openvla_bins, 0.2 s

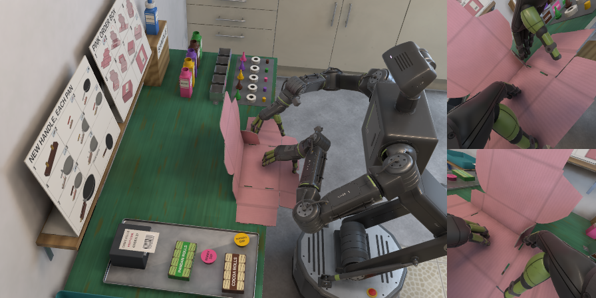R 183 -59 1882, 2 89 45, -99 6 -8, 96, tips 15 -12 123, 20 105 124, 4 106 125, -13 107 122, -28 104 102. L 224 65 1821, -14 68 72, 92 36 -17, 96, tips 15 11 122, 21 -106 124, 4 -107 125, -13 -107 122, -28 -104 102. Base. Camera 2160, 2 -69 -72

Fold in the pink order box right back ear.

120 148 116 140 132 144 255 128 128 128 128 128 128 128 128 128 128 128 128 128 128 128 128 128 128 128 128 128 232 128 128 128 128 128 128 128 129 128 128 128 128 128 128 128 128 128 128
